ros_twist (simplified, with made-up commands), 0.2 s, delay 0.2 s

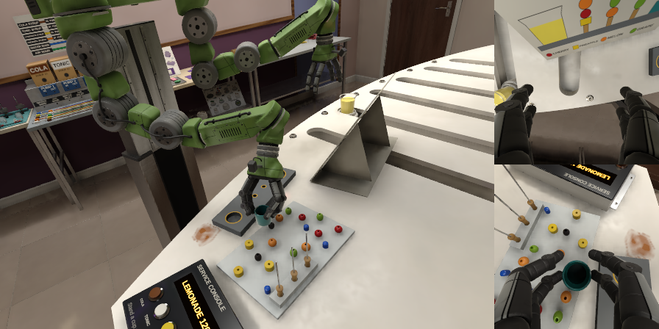R 518 -157 87, 9 -53 -84, -99 -15 -1, 36, tips 18 -26 147, 18 26 147, -18 29 147, -18 -29 147. L 447 442 242, 0 0 -100, -28 -96 0, 126, tips 18 74 147, 18 -74 147, -18 -74 147, -18 74 147. Base. Camera 881 -604 595, -55 65 -52, 80 58 -14

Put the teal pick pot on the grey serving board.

right_twist: {linear: {x: -0.171, y: -0.020, z: -0.015}, angular: {x: 0.00, y: 0.01, z: 0.06}}
right_gripper: {position: 0.037}
right_thumb: {thumb_x: 0.000, thumb_y: 0.000, thumb_z: 0.000}
right_index: {index_x: 0.000, index_y: 0.000, index_z: 0.000}
right_middle: {middle_x: 0.000, middle_y: -0.005, middle_z: 0.000}
right_ring: {ring_x: 0.000, ring_y: 0.005, ring_z: 0.000}
left_twist: {linear: {x: 0.002, y: 0.000, z: -0.001}, angular: {x: 0.00, y: 0.00, z: 0.00}}
left_gripper: {position: 0.126}
left_thumb: {thumb_x: 0.000, thumb_y: 0.000, thumb_z: 0.000}
left_index: {index_x: 0.000, index_y: 0.000, index_z: 0.000}
left_middle: {middle_x: 0.000, middle_y: 0.000, middle_z: 0.000}
left_ring: {ring_x: 0.000, ring_y: 0.000, ring_z: 0.000}
cmd_vel: {linear: {x: 0.000, y: 0.000}, angular: {z: 0.00}}
